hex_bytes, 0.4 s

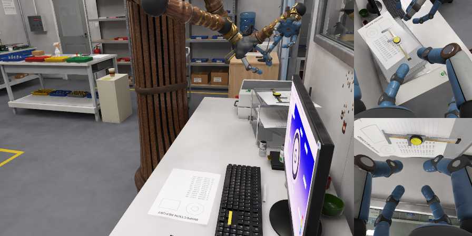R 420 270 1321, 67 71 -23, 64 -40 65, 58, tips 0 -39 178, 39 0 179, 0 39 179, -39 0 179. L 566 178 1514, -54 57 -62, -80 -57 17, 30, tips 0 25 179, 146 0 158, 0 -25 179, -146 0 158. Camera 642, -2 37 93, 100 4 0

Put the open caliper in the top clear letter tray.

7FD7ED80B800800800B3B800800800800800800800800800800800800801800801800800800D8C800800800800800800800800800800800800
